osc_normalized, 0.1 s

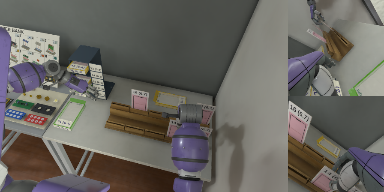R 537 -387 152, 0 0 -100, 100 -1 0, 23, tips 15 28 124, 23 66 125, 6 66 125, -10 40 66. L 626 109 89, 29 -3 -96, 2 100 -3, 96, tips 15 16 121, 21 -106 124, 4 -110 124, -13 -110 120. Base. Camera -6 -326 857, 68 13 -72, 23 -97 5

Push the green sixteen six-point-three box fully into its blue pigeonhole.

[0.000, 0.000, 0.000, 0.000, 0.000, 0.000, 0.51, 0.000, 0.000, 0.000, 0.000, 0.000, 0.000, 0.000, 0.000, 0.000, 0.000, 0.000, 0.000, 0.047, -0.003, 0.002, -0.004, -0.072, -0.001, -0.99, 0.000, 0.000, 0.000, 0.000, 0.000, 0.000, 0.000, 0.000, 0.000, 0.000, 0.000, 0.000, 0.000, 0.000, 0.000]
